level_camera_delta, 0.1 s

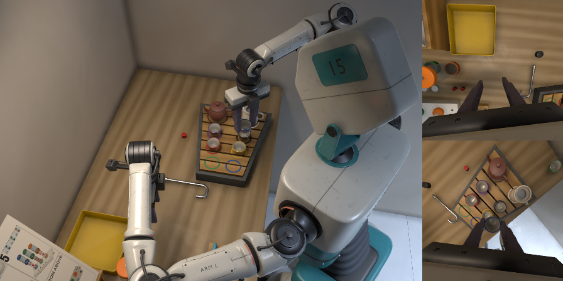R 102 989 863, 1 100 0, 89 -1 46, 44. L -169 1022 576, 0 100 0, 2 0 100, 56. Base. Camera 1159, 0 78 63, 100 1 0

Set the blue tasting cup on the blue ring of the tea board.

R482518458499499501496 L500499500500500500500 B500500500
